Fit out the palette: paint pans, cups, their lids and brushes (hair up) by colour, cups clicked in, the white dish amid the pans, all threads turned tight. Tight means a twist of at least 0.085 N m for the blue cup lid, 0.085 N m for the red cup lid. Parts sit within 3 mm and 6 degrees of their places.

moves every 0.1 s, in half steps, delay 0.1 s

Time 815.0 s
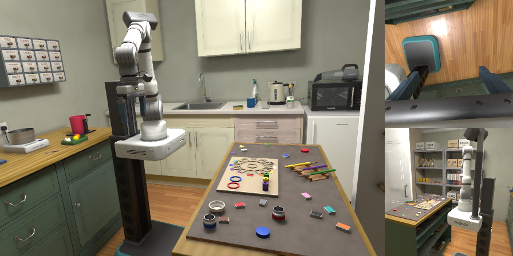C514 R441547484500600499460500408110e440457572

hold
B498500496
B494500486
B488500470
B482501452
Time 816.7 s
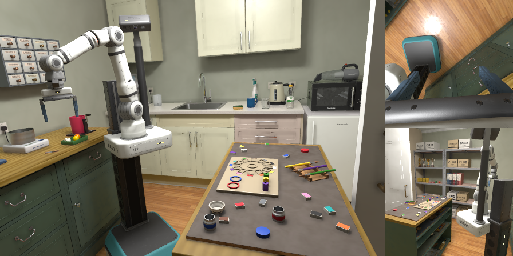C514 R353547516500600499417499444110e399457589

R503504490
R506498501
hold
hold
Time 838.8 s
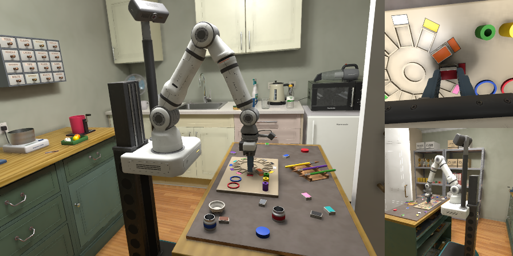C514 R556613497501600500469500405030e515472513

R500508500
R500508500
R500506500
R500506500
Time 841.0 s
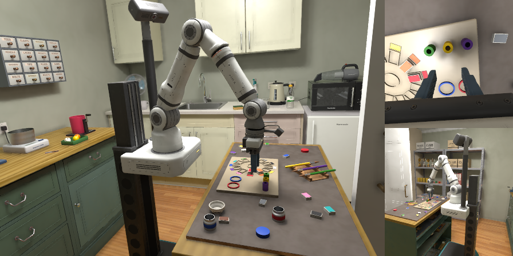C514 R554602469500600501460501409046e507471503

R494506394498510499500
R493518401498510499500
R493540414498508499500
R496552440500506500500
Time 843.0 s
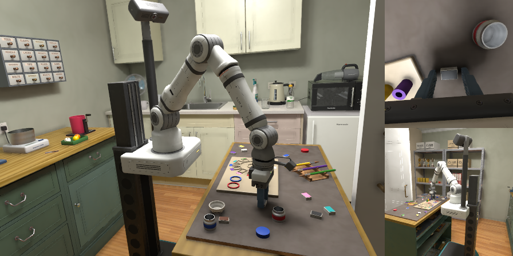C514 R553619439500600500451500413046e514487481

hold
hold
R500500500
hold
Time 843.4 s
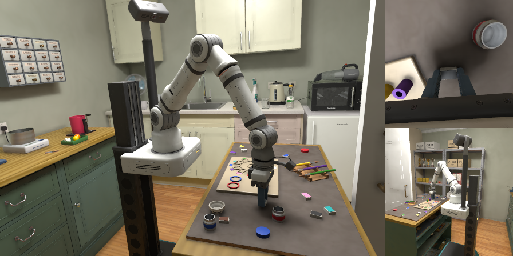C514 R553619439500600501451501413030e513487481

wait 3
R500484500
R499466502
R503436513
R506420528499504502500
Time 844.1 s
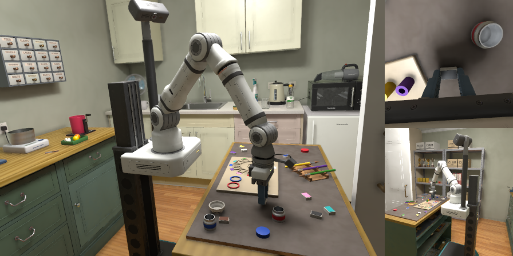C514 R553614439500600501451501413030e511483484

R515424555499508502500
R521446580500510500500
R525474597500510500500
R526492605500510500500
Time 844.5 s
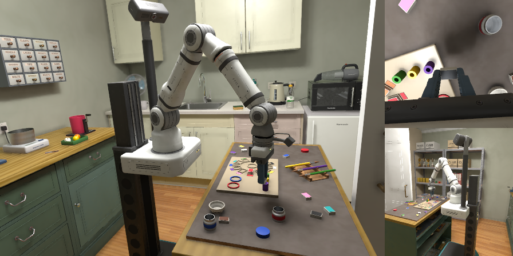C514 R556601450500600500447500415030e508476493

R525498606503512499500
R526500605503512499500
R526500605500512500500
R528500605500512500500
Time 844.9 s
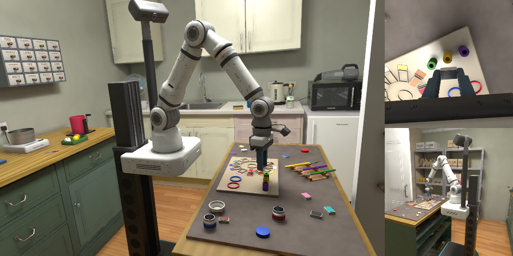C514 R561600472500600500440500420030e509472505

R528498605501510498500
R525500606503510499500
R525500606502512501500
R528500605500512500500
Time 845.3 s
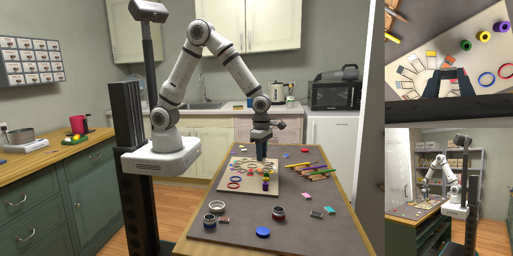C514 R567600497500600500433500426030e512470518

R529504604501510498500
R526512600501510498500
R522538587502510501500
R518558567502506501500
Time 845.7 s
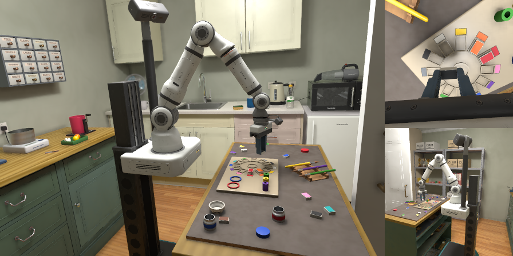C514 R572601516501600499428500431030e515470526

R511560537
R505544513501502498500
R499522502
hold
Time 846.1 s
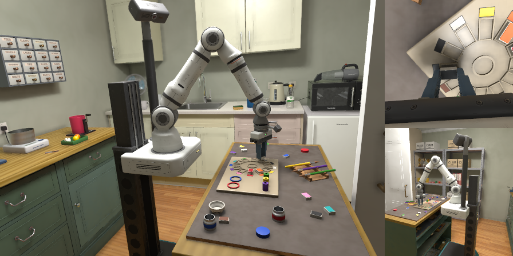C514 R575612525500600500425500433030e524476529

hold
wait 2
R500502500
R500506500
R500508500
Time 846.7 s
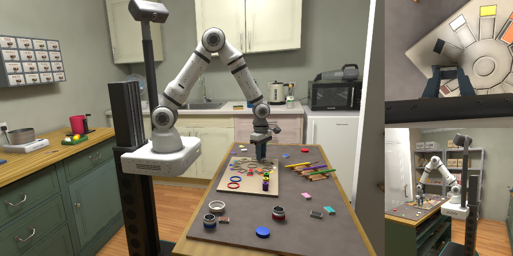C514 R575613525501600500425501434030e525476529

R500508500
R500508500
R500506500
hold
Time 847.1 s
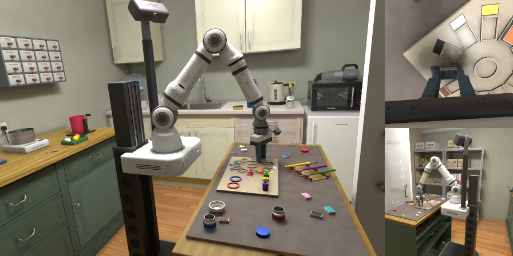C514 R575615525501600500425501434030e526477529

hold
R500500500500500500510
R500500500500500500507
hold
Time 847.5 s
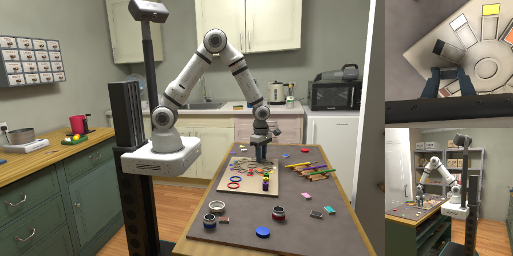C514 R575615525501600500425501434037e526477529

hold
R500498500
R499484502
R505470509500498500500
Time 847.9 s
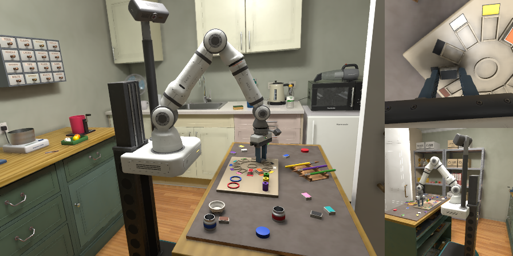C514 R575614526500600500425500434037e526477529

R515464541500492500500
R530468575500484500509
R539480597500476500500
R543490602500470500500
